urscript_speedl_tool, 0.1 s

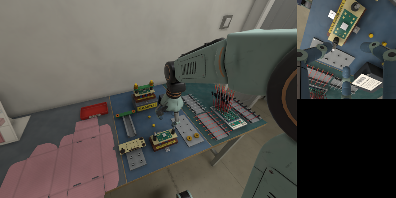R 100 453 371, 0 100 1, -36 0 93, 61, tips 0 -39 147, 33 19 147, -33 19 147. Base. Camera 611, 0 66 75, 100 0 0

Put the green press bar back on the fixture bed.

speedl(in_tool([0.147, 0.182, 0.001, 0.00, 0.00, 0.00]), a=5)
rq_move(146)
set_thumb([0.000, 0.000, 0.000])
set_index([0.000, 0.000, 0.000])
set_middle([0.000, 0.000, 0.000])
set_base([0.000, 0.000, 0.00])
